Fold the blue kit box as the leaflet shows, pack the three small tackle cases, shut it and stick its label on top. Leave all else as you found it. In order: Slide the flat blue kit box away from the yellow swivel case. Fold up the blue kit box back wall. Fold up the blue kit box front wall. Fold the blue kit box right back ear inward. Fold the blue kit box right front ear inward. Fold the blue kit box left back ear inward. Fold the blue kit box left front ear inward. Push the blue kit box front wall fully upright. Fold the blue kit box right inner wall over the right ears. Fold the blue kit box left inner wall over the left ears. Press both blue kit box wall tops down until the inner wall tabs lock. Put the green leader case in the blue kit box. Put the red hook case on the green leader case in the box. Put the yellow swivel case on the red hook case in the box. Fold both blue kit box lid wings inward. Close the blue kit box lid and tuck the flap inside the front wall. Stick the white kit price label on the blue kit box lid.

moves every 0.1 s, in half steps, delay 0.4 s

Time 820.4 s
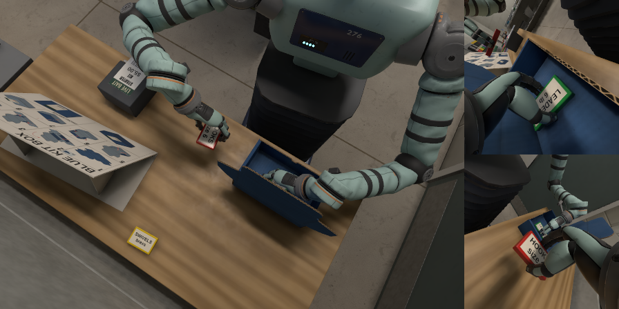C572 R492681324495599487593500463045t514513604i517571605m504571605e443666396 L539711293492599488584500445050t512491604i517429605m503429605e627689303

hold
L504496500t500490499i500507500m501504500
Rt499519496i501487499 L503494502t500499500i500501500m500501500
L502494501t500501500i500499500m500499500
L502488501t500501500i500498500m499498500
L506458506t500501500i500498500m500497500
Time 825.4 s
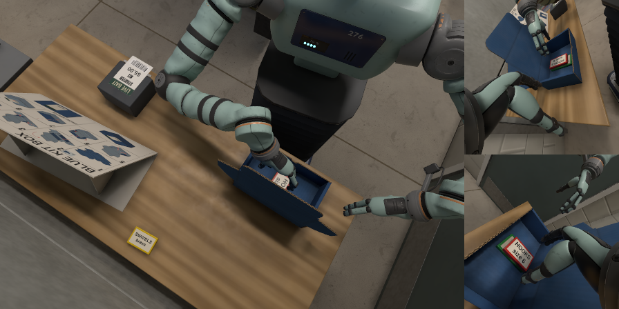C572 R532688298493599489583499444081t513494604i517588604m503588605e466677355 L587681274500600500600500505081t512511603i518413605m503410605e669666304

R404500559504506498500e457478607
R408500552504506498500e468476600
R412500531504516500500e481478579
R419504507502530504500e491486555
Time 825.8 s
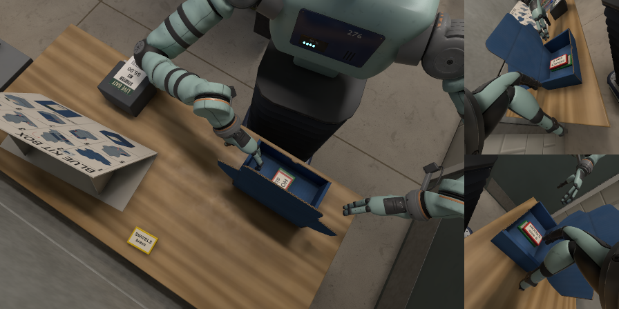C572 R510687312495599491581499442081t512489603i517590604m503590605e452674375 L587681274500600500600500505081t512511603i518413605m503410605e669666304

R424506478500546504500e498496527
R431508456497558505500e503504499
R435508440497562505500e504508477
R438510433497564505500e507512460
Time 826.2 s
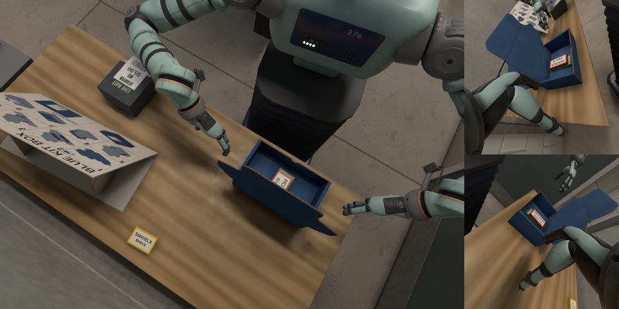C572 R488688320495600494572500431081t512489603i517590604m503590606e445669400 L587681274500600500600500505081t512511603i518413605m503410605e669666304

R443510428496562507500e510512448
R447508424497558505500e515514437
R451506422498548503500e517512429
R453508418498542503500e522508424
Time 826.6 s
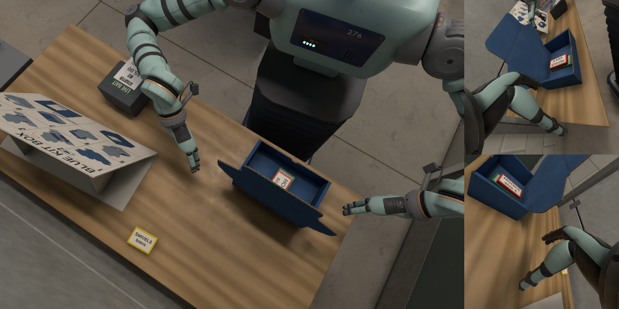C572 R473690308490599497534501406081t512489603i517590604m503590606e446670396 L587681274500600500600500505081t512511603i518413605m503410605e669666304

R455508412498538503500e527504420
R457508409499538502500
R458508407499538502500
R456508406498538503500
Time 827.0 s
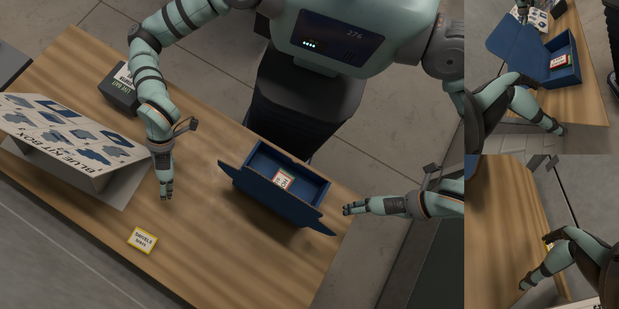C572 R462692291487599501497501400081t512489603i517590604m503590606e449672381 L587681274500600500600500505081t512511603i518413605m503410605e669666304

R458508407498538503500
R461508414499534502500
R475504448497522501500
R493500484
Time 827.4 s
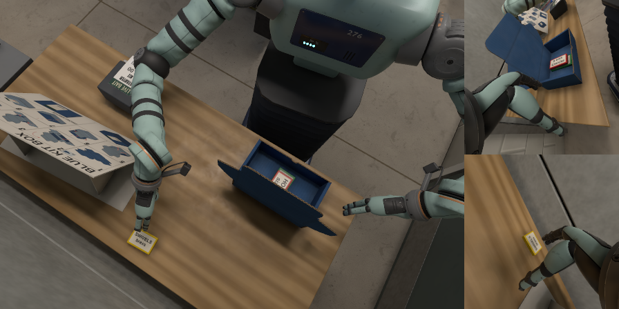C572 R451695270488599505468501405081t512489603i517590604m503590606e456670362 L587681274500600500600500505081t512511603i518413605m503410605e669666304

R502496501498500503500
R502496504
R500504500t500503501i500497501m500497500
R501532491500504500500t500505502i500495502m500495500
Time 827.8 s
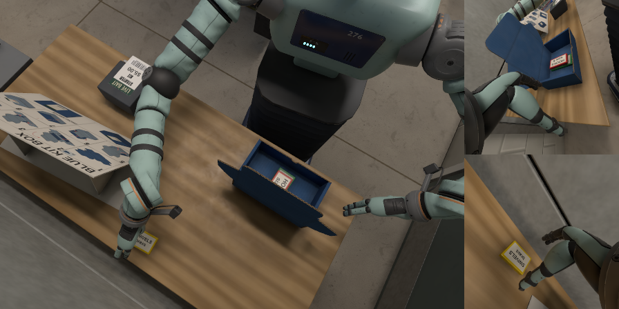C572 R446696258489599507453501412081t512489603i517590604m503590606e462665350 L587681274500600500600500505081t512511603i518413605m503410605e669666304

R502556485500506500500
R502558492i501495501m500496500
R502548501t500506500i501497500m500496500
R501532503i500499499m500496500
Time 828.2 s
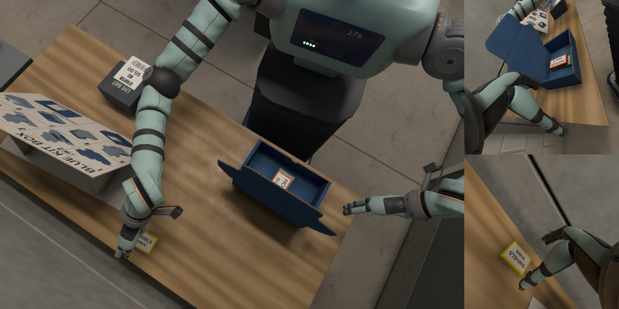C572 R446699257488599507452500412081t513491604i517587605m503587605e463666349 L587681274500600500600500505081t512511603i518413605m503410605e669666304

R500520504t500504500i500502499m500495500
R501508503t500504500i500503498m500495500
Rt500505500i500503498m500495500
Ri500508498m500495500
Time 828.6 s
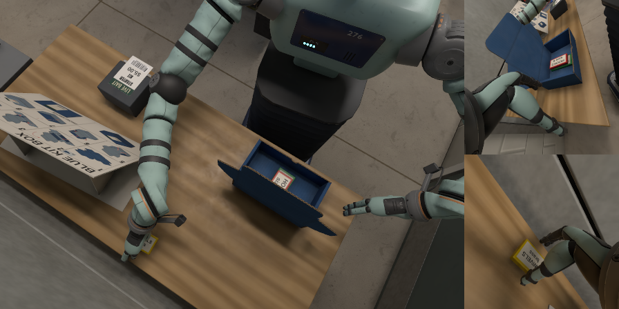C572 R446710256488599507451500413071t513498605i518579607m504582605e466668348 L587681274500600500600500505081t512511603i518413605m503410605e669666304

Rt500504500m500495500
Rt500504500m500495500
Rt500504500m500495500
Rt500504500m500495500
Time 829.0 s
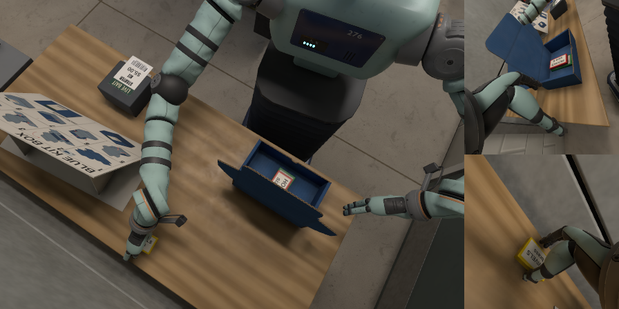C572 R446712256488599507451500413064t513502605i517579607m504577605e466669348 L587681274500600500600500505081t512511603i518413605m503410605e669666304

Rt500504500m500495500
Rt500504500m500495500
Rt500504500m500495500
Rt500502500i500499501m500499500
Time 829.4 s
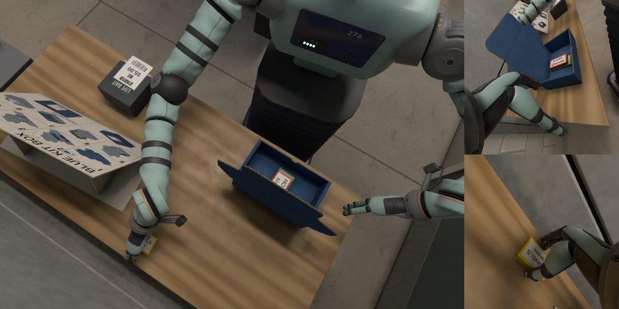C572 R446712256488599507451500413059t513507605i518587605m504570605e466669348 L587681274500600500600500505081t512511603i518413605m503410605e669666304

R500490504t500509499i500494502m500497499
R501462505t501517498i500489503m500495499
R503434511t501518497i500489502m500493498
R514434534500490500500t500517497i500490501m500489497
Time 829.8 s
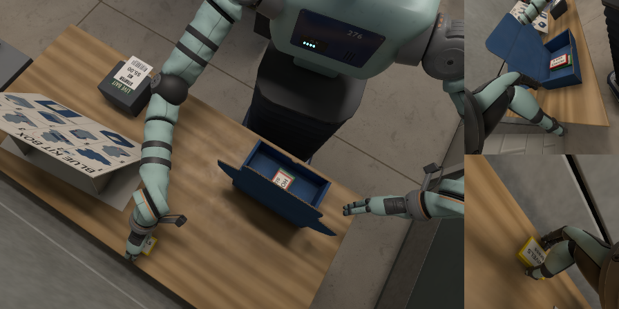C572 R446712256488599507451500413055t513509605i518586605m504567606e466669348 L587681274500600500600500505081t512511603i518413605m503410605e669666304

R527450560500476500500t499514497i500494500m500486497
R536466584500466500500t499513498i500496500m501485497e454522577
R543476600501462498500t499514498m501484497
R545480604501460498500
